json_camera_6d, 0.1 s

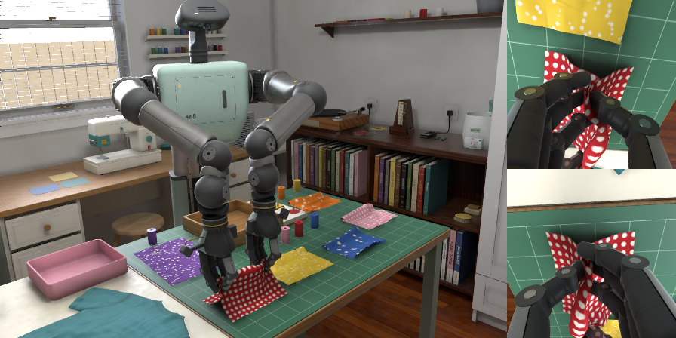R -76 272 1095, 8 95 29, -69 -16 71, 0, tips 0 -13 145, 23 -5 144, 0 4 148, -23 -5 145. L 29 245 1175, 2 97 22, 70 15 -70, 0, tips 0 6 145, 23 -10 145, 0 -10 148, -23 5 145. Base. Camera 624, -4 -96 -27
{"right": {"position": [-0.076, 0.272, 1.095], "rotation": [-0.722, 0.252, -0.645, -0.688, -0.160, 0.708], "gripper": 0.000, "thumb": [0.000, -0.013, 0.145], "index": [0.023, -0.005, 0.144], "middle": [0.000, 0.004, 0.148], "ring": [-0.023, -0.005, 0.145]}, "left": {"position": [0.029, 0.245, 1.175], "rotation": [0.713, -0.167, 0.682, 0.701, 0.147, -0.697], "gripper": 0.000, "thumb": [0.000, 0.006, 0.145], "index": [0.023, -0.010, 0.145], "middle": [0.000, -0.010, 0.148], "ring": [-0.023, 0.005, 0.145]}, "base": [0.000, 0.000, 0.000]}

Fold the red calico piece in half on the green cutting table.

{"right": {"position": [-0.075, 0.253, 1.088], "rotation": [-0.721, 0.256, -0.643, -0.688, -0.156, 0.709], "gripper": 0.000, "thumb": [0.000, -0.004, 0.141], "index": [0.023, -0.005, 0.144], "middle": [0.000, -0.005, 0.144], "ring": [-0.023, -0.005, 0.144]}, "left": {"position": [0.030, 0.227, 1.168], "rotation": [0.719, -0.159, 0.677, 0.695, 0.146, -0.704], "gripper": 0.000, "thumb": [0.000, -0.004, 0.140], "index": [0.023, -0.010, 0.145], "middle": [0.000, -0.001, 0.144], "ring": [-0.023, 0.005, 0.145]}, "base": [0.000, 0.000, 0.000]}
